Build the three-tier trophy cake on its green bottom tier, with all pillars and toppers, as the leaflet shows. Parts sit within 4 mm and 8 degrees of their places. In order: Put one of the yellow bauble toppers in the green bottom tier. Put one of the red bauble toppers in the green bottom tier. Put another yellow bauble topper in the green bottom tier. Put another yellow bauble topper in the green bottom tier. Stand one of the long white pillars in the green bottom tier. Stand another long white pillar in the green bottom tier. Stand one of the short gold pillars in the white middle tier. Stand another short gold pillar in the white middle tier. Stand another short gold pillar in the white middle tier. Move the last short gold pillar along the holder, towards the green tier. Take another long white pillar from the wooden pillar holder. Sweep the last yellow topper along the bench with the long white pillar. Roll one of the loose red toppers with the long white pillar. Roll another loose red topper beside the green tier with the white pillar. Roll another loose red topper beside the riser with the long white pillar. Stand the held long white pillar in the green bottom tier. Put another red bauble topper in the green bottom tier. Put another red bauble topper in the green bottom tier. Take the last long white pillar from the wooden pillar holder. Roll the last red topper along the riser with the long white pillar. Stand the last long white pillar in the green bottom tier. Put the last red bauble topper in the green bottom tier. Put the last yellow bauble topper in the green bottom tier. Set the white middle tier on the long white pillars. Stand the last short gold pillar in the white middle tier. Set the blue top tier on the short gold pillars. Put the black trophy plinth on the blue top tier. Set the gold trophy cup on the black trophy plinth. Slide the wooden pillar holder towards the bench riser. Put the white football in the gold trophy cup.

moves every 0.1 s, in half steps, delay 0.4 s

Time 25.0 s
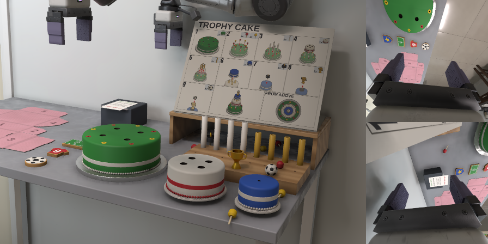C515 R490544644500600500459500409094e565504612 L435532547500600500459500409094e465491470

hold
R499502493
R492510465501500498500
R483520419500498496500
R474526368498498495500
R467524332500498496500
R464512306
R466496300e480520384
R471480314499500502500
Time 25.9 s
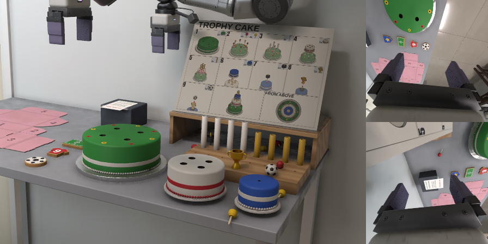C515 R488547633502600500459501409094e565505608 L435532547500600500459500409094e465491470

R477472343500502504500
R482472388499502506500
R491482436
R498492477
hold
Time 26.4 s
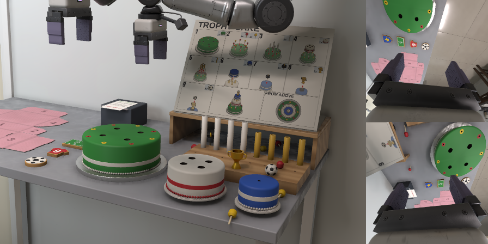C515 R480547584502600500460501408094e560511581 L435532546500600500459500409094e465491470

hold
hold
B501500499
B505500494
B512500484
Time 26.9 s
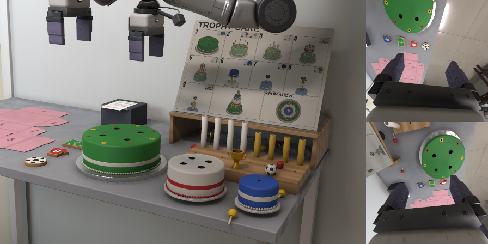C515 R478543572500600500459500409094e559511572 L435532547500600500459500409094e465491470

B521500472
R496498503 B530500462
B538501452
B545503443
B552505435
B557508430
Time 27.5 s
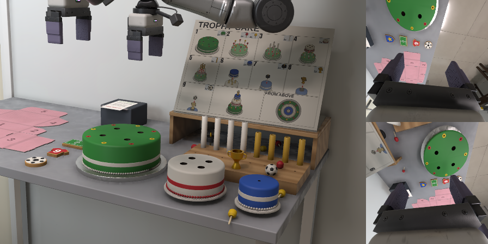C515 R477544577500600500455500411094e557511574 L432532554500600500455500411094e458491476

B561512425
B562516422
B563520420
B562524419
B559527421
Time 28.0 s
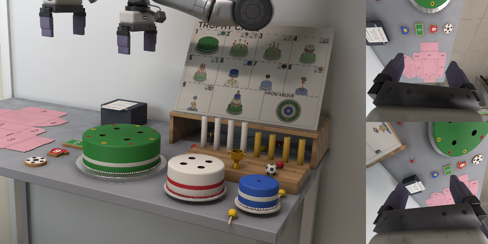C515 R469544603500600500437500422094e546511583 L420532590500600500437500423094e429491509

B555529424
B549529429
B543529435
B536528442
B529525451
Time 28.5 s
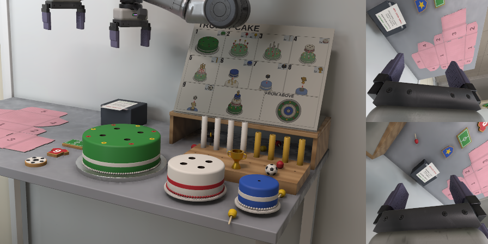C515 R461543633500600500417500444094e529511590 L410532634500600500417500445094e396491554

B523520460
B516515471
B509510482
hold
hold
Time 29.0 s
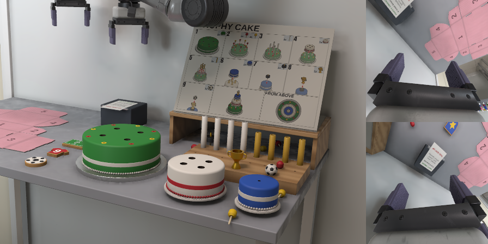C515 R458543651500600500406500465094e515511594 L409532664500600500406500465094e377491589

hold
hold
hold
hold
hold
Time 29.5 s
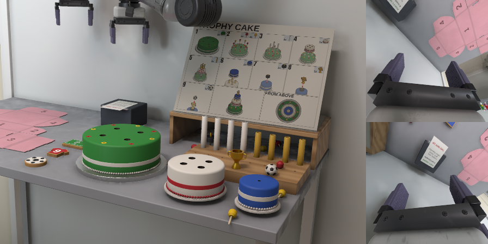C515 R458543654500600500404500470094e511511594 L410532670500600500404500471094e373491598

R500504500 L500504500
R500518500e500518500 L500518500e500518500
R500536500e500536500 L500536500e500536500
R501548498e500546500 L501548498e500546500
R500548500e500544500 L500548500e501544498
R500544500e500542500 L500544500e500544500
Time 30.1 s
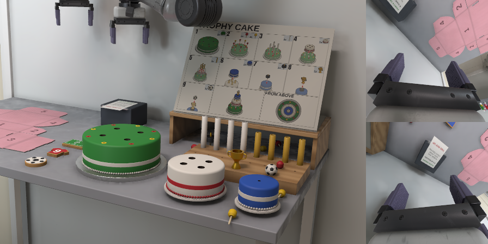C515 R458544654500600500404500470094e512511594 L410532670500600500404500471094e373491597

R500534500e499542502 L500534500e499540502
R500516500e499526502 L500516500e499524502
hold
hold
L500502500
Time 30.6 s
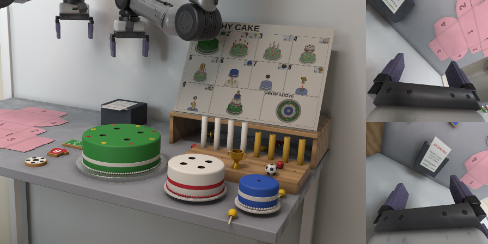C515 R458555654500600500404500470094e512522594 L410544670500600500404500471094e373501597

hold
R501504498 L501502498
R508520488500498500500 L507510481499504488500
R518542475500494500500 L516524457498508477500
R529570458500490500500 L525540428497512463500
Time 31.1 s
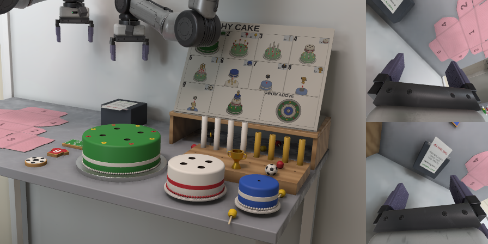C515 R458557654500600500404500470094e512525594 L410546670500600500404500471094e373505597

R534588447500486500500 L534548410498516453500
R539598441500486500500 L536552400497518445500
R540600439500486500500 L536552395496520443500
R541600442500486500500 L537552398496520443500
R541600442500486500500 L535550397496520443500
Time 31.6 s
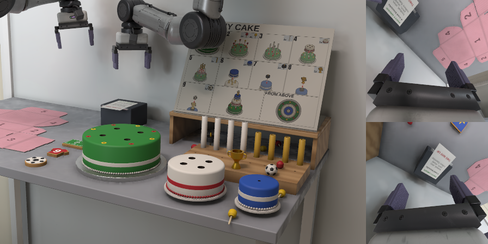C515 R461566650500600500406500467094e516526589 L414550662516599499404515476094e371508589

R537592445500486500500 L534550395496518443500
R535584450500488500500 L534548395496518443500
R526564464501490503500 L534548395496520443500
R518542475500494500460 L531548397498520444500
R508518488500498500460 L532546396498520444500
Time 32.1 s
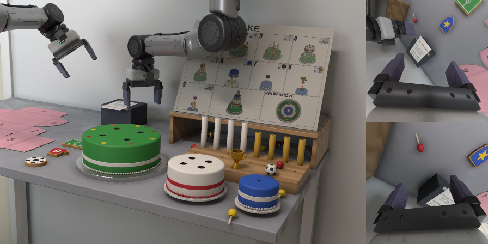C515 R472592634501600500411500454094e528526579 L423564635561578489421561491094e368515564

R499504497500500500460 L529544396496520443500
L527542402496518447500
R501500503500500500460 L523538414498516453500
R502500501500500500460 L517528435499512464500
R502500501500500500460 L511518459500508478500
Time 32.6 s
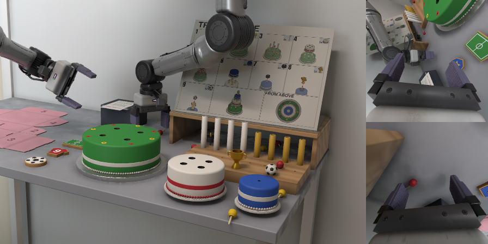C515 R478607625500600500415500448094e532525576 L432577606589537474462592499094e375519549

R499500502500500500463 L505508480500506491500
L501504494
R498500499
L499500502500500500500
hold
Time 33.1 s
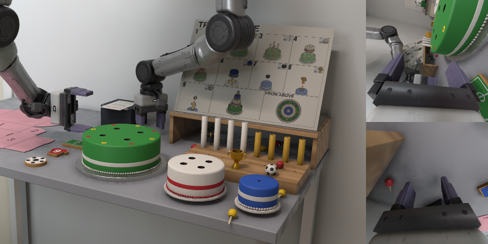C515 R479607625500600500415500448055e532525576 L438585586593501462499600500094e386523551

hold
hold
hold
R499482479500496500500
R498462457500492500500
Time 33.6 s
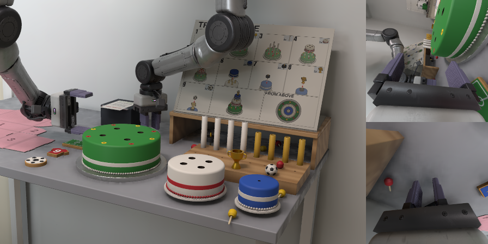C515 R478607625500600500415500448027e532525576 L438586586592500461500600500094e387523552

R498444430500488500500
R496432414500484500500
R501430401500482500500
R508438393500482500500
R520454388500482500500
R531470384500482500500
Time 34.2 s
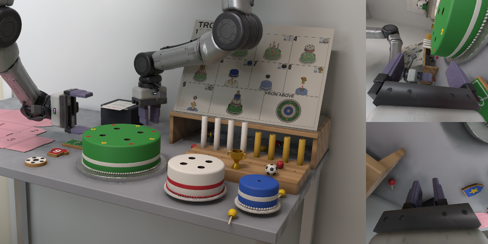C515 R478598615500600500418500442027e536523569 L438586586592500461500600500094e387523552

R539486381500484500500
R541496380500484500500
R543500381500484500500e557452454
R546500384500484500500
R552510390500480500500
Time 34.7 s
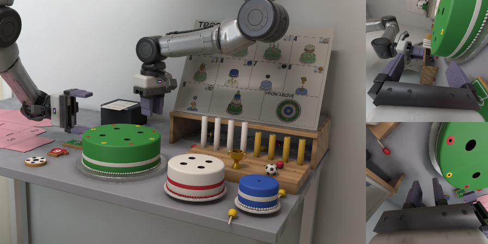C515 R483585586500600500429500430027e549515550 L438586586592500461500600500094e387523552

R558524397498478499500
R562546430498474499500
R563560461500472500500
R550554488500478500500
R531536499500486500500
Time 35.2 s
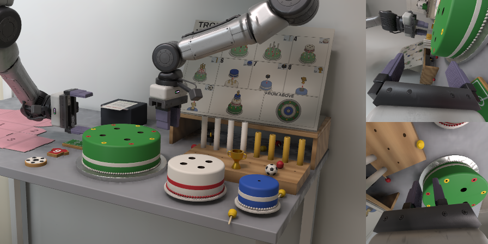C515 R496587555500600501442500419027e564502538 L438586586592500461500600500094e387523552

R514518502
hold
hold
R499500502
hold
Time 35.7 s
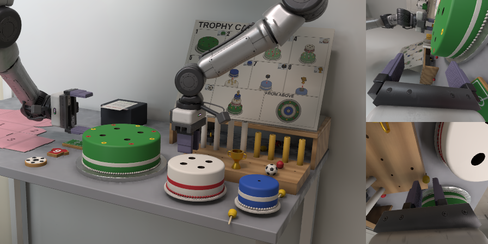C515 R508598548500600500458501409027e571500542 L438586586592500461500600500094e387523552

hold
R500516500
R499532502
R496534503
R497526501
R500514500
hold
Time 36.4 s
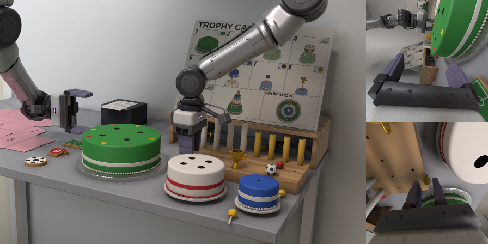C515 R508600548500600500457500410027e570501542 L438586586592500461500600500094e387523552

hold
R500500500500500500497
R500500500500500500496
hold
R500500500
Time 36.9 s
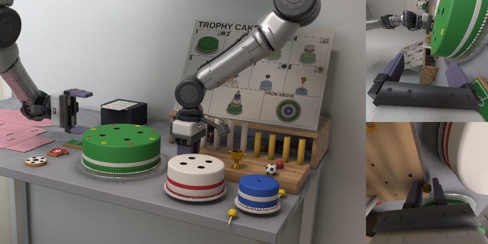C515 R508606548500600500457500410027e567503543 L438586586592500461500600500094e387523552

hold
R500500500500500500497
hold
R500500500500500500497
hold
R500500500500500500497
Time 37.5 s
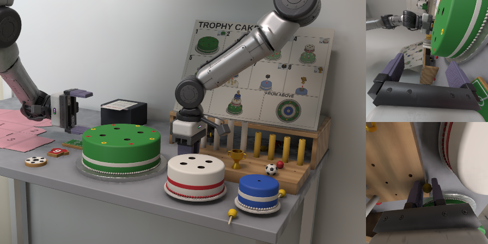C515 R508606548500600500457500410020e567503543 L438586586592500461500600500094e387523552

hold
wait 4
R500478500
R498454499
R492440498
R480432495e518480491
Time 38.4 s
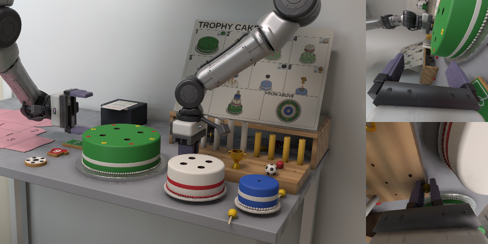C515 R508606548500600500457500410016e567503543 L438586586592500461500600500094e387523552

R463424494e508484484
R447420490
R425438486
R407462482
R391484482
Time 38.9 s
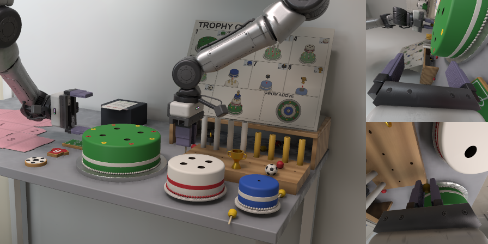C515 R505592548500600500457500410016e571499541 L438586586592500461500600500094e387523552

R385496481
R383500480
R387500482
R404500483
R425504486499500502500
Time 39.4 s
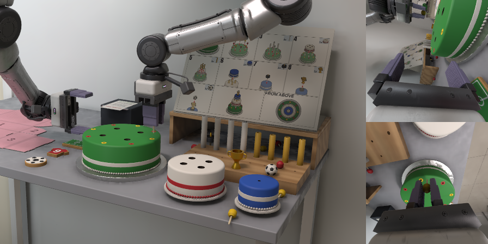C515 R482580544500600500457500410016e559501533 L438586586592500461500600500094e387523552

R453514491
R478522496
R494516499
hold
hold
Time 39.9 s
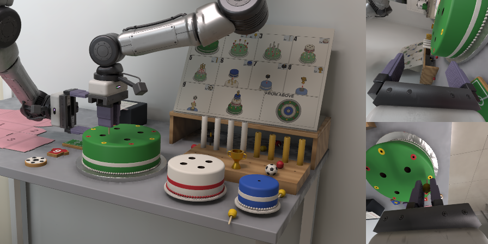C515 R457581539500600500457500410016e534506528 L438586586592500461500600500094e387523552

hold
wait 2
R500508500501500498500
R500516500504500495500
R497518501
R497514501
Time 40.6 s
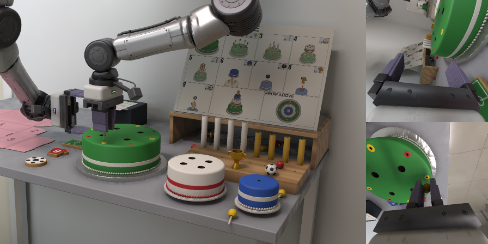C515 R455584539500600500457500410016e531507529 L438586586592500461500600500094e387523552

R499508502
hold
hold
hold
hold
